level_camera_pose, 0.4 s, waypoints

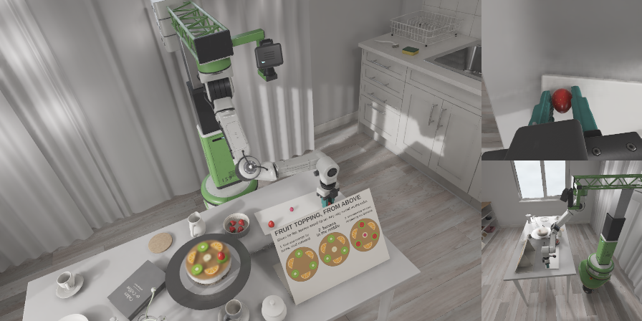R 222 1173 1113, 0 100 0, -83 0 -56, 28. Base. Camera 1199, -10 60 79, 99 16 0
R556793528500600500417500444028 B500500500

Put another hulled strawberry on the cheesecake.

R556786529500600500417500444027
